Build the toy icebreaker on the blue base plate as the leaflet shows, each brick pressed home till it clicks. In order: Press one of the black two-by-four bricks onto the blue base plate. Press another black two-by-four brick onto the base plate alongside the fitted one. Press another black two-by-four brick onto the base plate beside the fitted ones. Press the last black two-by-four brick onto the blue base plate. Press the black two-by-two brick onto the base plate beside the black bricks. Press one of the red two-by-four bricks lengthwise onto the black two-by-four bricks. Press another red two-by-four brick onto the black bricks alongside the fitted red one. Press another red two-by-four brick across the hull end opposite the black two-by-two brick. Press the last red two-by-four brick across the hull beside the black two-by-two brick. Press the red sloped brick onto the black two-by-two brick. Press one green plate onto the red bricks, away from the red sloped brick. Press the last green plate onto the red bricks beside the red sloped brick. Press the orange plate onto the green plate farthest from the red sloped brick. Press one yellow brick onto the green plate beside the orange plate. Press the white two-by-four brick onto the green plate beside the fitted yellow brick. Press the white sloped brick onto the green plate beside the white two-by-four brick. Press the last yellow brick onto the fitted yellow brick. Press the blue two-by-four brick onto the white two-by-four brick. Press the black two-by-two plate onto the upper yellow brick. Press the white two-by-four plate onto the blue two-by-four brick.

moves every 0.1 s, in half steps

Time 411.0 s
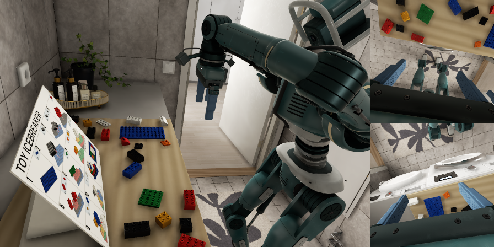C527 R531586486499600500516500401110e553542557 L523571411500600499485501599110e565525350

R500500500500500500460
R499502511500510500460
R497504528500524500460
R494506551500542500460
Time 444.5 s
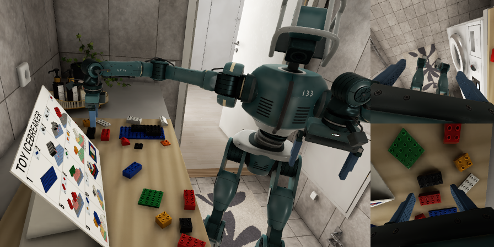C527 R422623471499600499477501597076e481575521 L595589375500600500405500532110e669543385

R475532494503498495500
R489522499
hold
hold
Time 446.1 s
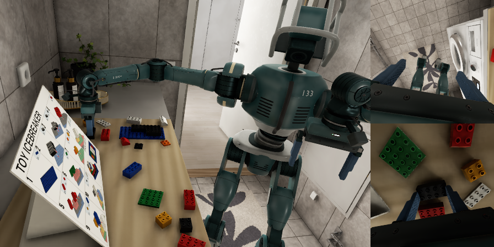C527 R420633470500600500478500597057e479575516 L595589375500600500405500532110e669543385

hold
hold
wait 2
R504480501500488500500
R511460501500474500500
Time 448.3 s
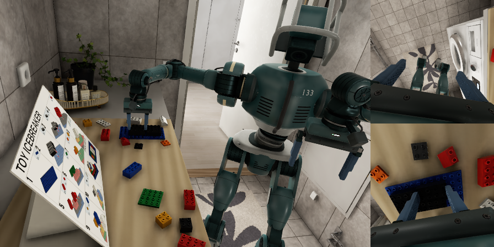C527 R466629478500600500401500484056e498580546 L595589375500600500405500532110e669542384

hold
hold
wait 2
R506502506e506516506 Le499508503
R511504513498500501500
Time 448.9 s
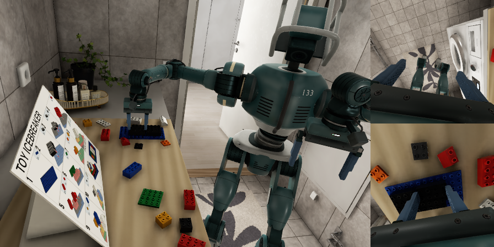C527 R466629478500600500401500483056e498581546 L595589375500600500405500532110e669543385

R508506512
R504504505
R500506500
R500506500
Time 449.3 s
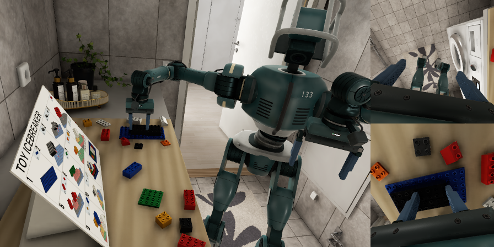C527 R467630479500600499401500483056e500582548 L595589375500600500405500532110e669543385

R500508500
R500510500
hold
hold
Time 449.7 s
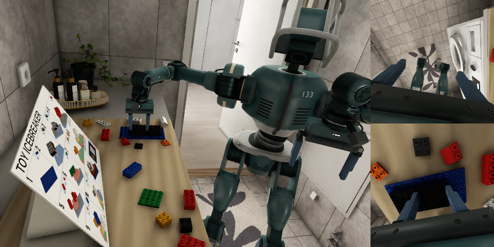C527 R467630479500600499401500483057e500582548 L595589375500600500405500532110e669543385

R501506502
R501502502
R500500500
R500500500500500500510
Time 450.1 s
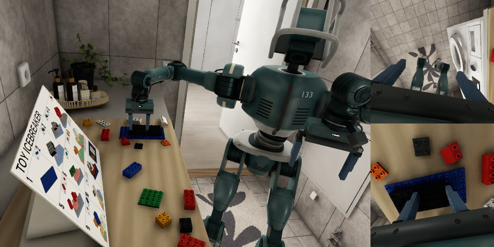C527 R467630479500600499401500483058e500582548 L595589375500600500405501532110e669543385

R500500500500500500505
hold
R500492500
R500486500
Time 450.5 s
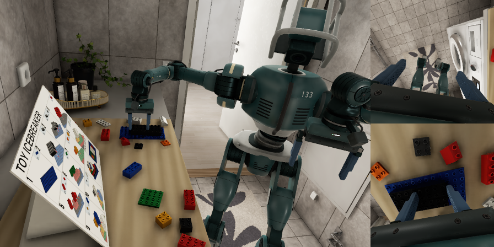C527 R467630480500600499401500483061e500582548 L595589375500600500405500532110e669543385

hold
R500496500
hold
R500500500500500500460
R500500500500500500460
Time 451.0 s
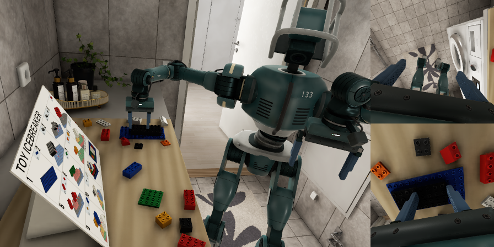C527 R467628480500600499401500483059e500581548 L595589375500600500405500532110e669543385

R500500500500500500460
R500500500500500500463
hold
hold
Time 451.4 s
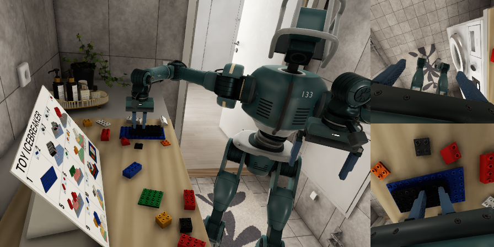C527 R467628480500600499401500483023e500581548 L595589375500600500405500532110e669543385

hold
hold
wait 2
R500502500
hold
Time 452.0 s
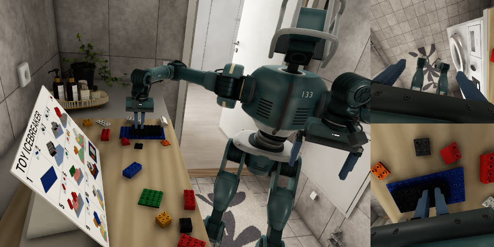C527 R467629480500600499401500483013e500581548 L595589375500600500405500532110e669543385

R500504500
R500506500
R500510500
R500516500
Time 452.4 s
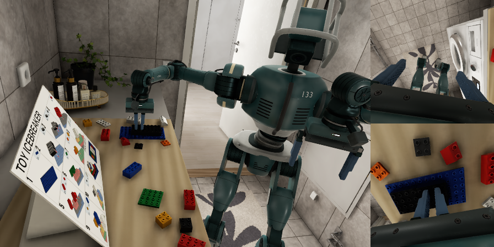C527 R467629479500600499401500483013e500581548 L595589375500600500405500532110e669543385

R500522500
R500530500501500497500
R500532500
R501528502
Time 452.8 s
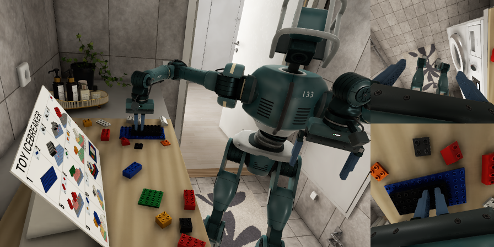C527 R467630479500600499401500483013e500581548 L596589375500600500405500532110e669543385

hold
hold
R500512500e503510503
R501496497500500500500
R506480487
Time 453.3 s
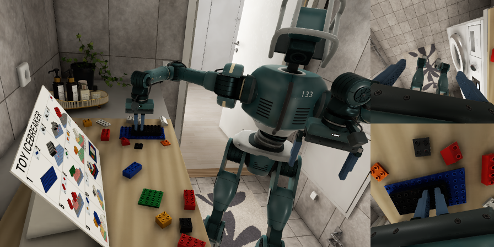C527 R467630479500600500401500483013e500582548 L595589375500600500405501532110e669543385

R513464470500500500537
R525462443
R532470420
R540476404
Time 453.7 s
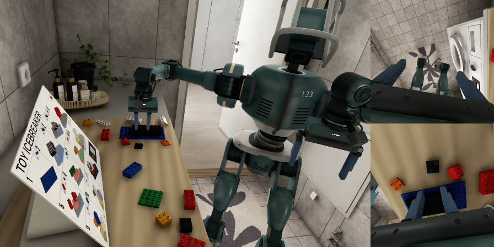C527 R473623466500600500401500483040e493580541 L595589375500600500405501532110e669543385

R543482401e444486426
R543486401e447488417
R540488400
R541490402
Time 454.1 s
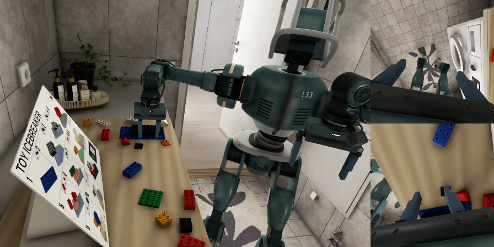C527 R482619446500600500401500484050e482577523 L595589375500600500405501532110e669543385

R543494401
R542496399
R542496399
R542498399
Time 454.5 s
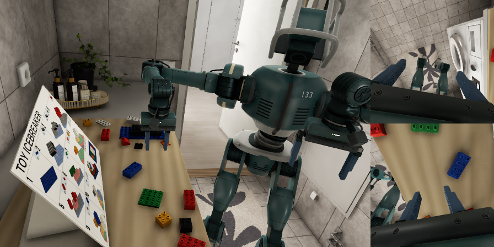C527 R492618425500600500401500483050e476573501 L595589375500600500405501532110e669543385

R542498399e495478392
R542500399
R542500399
R541504402500502500500
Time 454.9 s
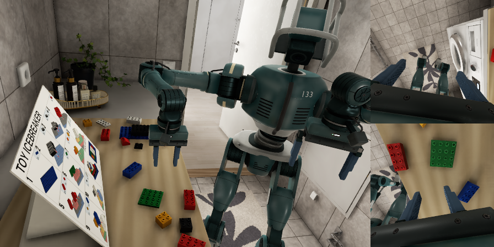C527 R500618407500600500401500483050e476569479 L595589375500600500405501532110e669543385

R541504402
R543506401
R543508401
R542510404
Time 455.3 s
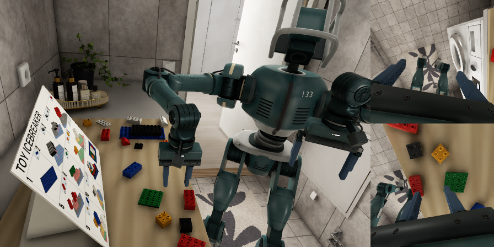C527 R510620384500600501401500485050e483568457 L595589375500600500405501532110e669543385

R538512407
R533516417
R528520432
R518526454
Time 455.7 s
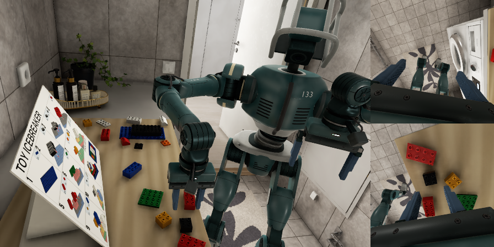C527 R517623369500600501401500484050e494570441 L595589375500600500405501532110e669543385

R511528471
R504520486
hold
hold
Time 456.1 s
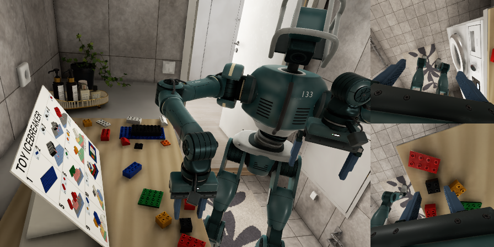C527 R519627365500600500401500484050e497571438 L595589375500600500405501532110e669543385

hold
hold
R497520499e501502497
R497540499
R497546499
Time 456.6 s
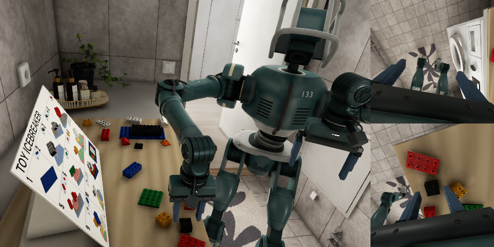C527 R518630365500600500401500484050e497572438 L595589375500600500405500532110e669543385

R500534500
R500520500500502500500
hold
R500502500
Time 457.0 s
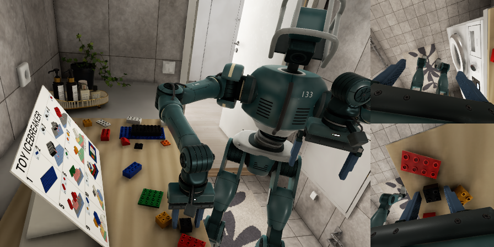C527 R518635365500600500401500485050e497575437 L595589375500600500405500532110e669543385

R500500500500500500472
hold
R500500500
hold
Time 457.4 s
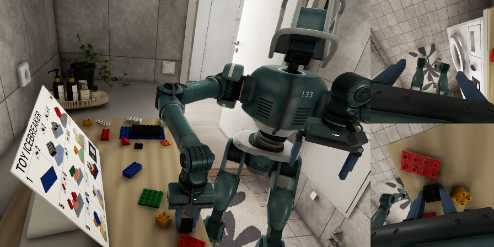C527 R518635365500600500401500485031e497575437 L595589375500600500405500532110e669543385

hold
hold
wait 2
R495478510500506500500
R487454523500514500500
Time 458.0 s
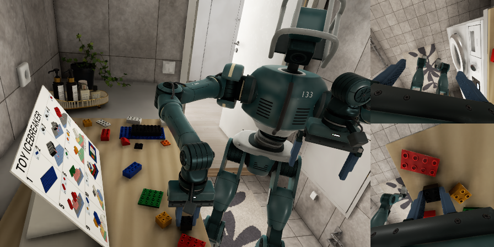C527 R518634366500600500401500487030e496574438 L595589375500600500405500532110e669543385

R472444549500524500500
R460454575500532500500
R452464590500536500500
R450474597501536497500
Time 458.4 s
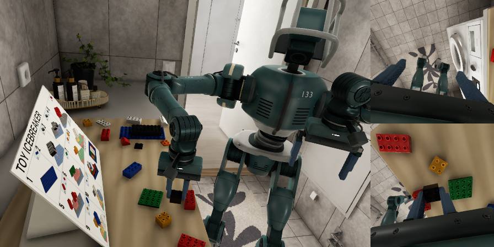C527 R509623382500600499401500511030e486570451 L595589375500600500405500532110e669543385

R448480597502536499500
R448486597502534499500
R448488597502534499500
R448492597502536499500
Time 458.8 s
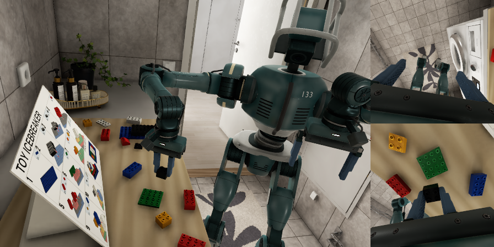C527 R498620402500600499406501535030e478570472 L595589375500600500405500532110e669543385

R448494597502536499500
R446496598500536500500
R448496597500534500500
R448498597502536499500
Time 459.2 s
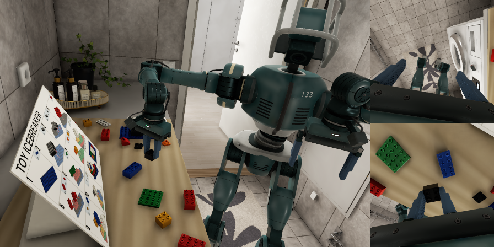C527 R486620422500600499419501558030e475572495 L595589375500600500405500532110e669543385

R450500597502536499500
R447504600502536499500
R446504598500534500500
R448504597500534500500
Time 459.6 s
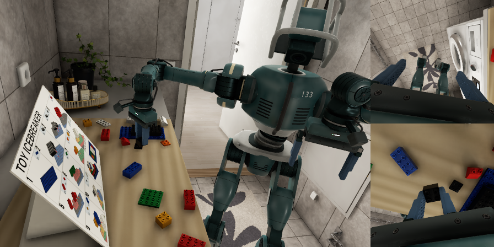C527 R475620442501600499436502577030e479575515 L595589375500600500405500532110e669543385

R448506597503536501500e536520583
R448510597503536501500e537522574
R448512596500534500500e539520567
R448514597500534500500e542516564
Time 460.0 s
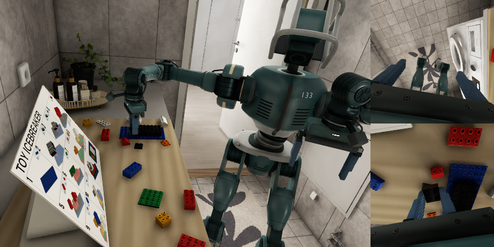C527 R464622463501600499458501591030e487579532 L595589375500600500405500532110e669544385

R451516592500534500500e539512552
R456520582502530499500e536512545
R464526569503526501500
R475528551501522502500
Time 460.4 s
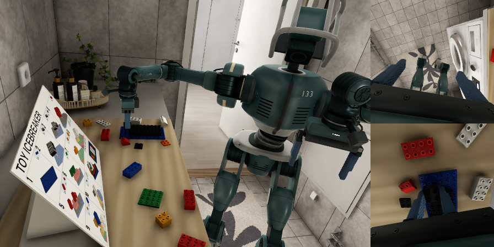C527 R455627478501600499478501598030e494581542 L595589375500600500405500532110e669543385

R483530531501516502500
R493528511500508500500
R499518503
hold
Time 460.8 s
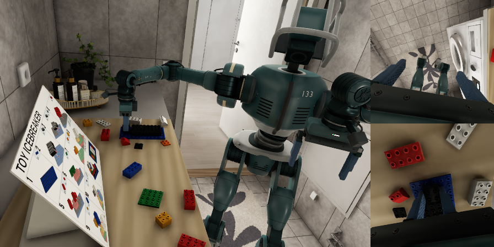C527 R453632481500600499483501599030e496581544 L595589375500600500405500532110e669543385

R500500500
hold
hold
R506502500
R513504500
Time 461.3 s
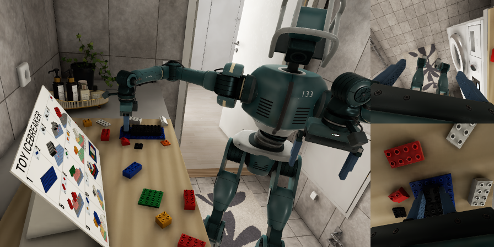C527 R454632481500600499483501599030e496581544 L595589375500600500405500532110e669543385

R511506501498500501500
hold
R500504500
R500506500
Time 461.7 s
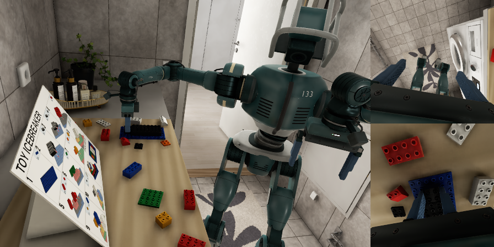C527 R455633481500600498483502599030e497581545 L595589375500600500405500532110e669543385

R500510500
R500516500
R500522500501500497500
R500524500
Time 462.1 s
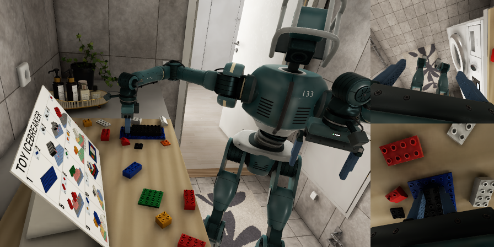C527 R455634481500600499483501599030e497581545 L595589375500600500405500532110e669543385

hold
R500522500
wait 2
R500512500499500498500
R500502500
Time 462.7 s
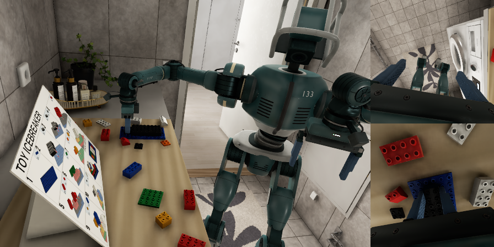C527 R455634481500600499483501599030e497581545 L595589375500600500405500532110e669543385

R500500500
R500500500500500500510
R500500500500500500509
Re499510498
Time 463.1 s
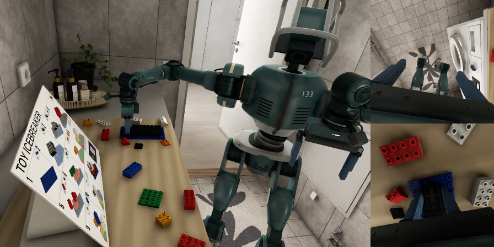C527 R455634481500600499483501599039e497581545 L595589375500600500405500532110e669543385

hold
R500496500
R498476501498500501500
R492454501499502503511
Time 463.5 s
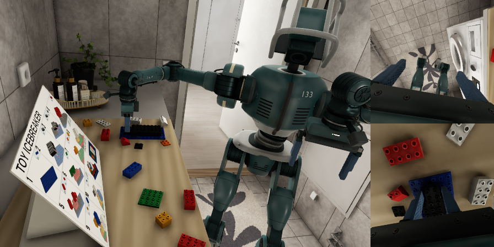C527 R455631481500600498483502599039e497582545 L595589375500600500405500532110e669543385

R460444501500504506500
R427446501499506511500
R404460503498506513500e470494466
R394472504499508515500e468494462
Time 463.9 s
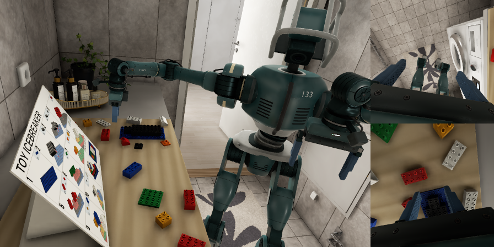C527 R439621481493600498488502599050e493580540 L595589375500600500405500532110e669543385

R389482503501508515500e466490456
R387488504501508516500e465490451
R386494505499506517500
R386498506499508517500
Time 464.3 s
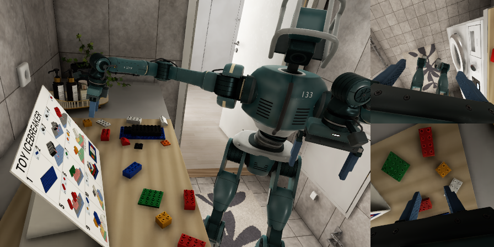C527 R416618482482598498493501600050e486578530 L595589375500600500405500532110e669543385

R388504506501508516500
R392510505501508516500
R406518504501506515500
R422524505500504513500
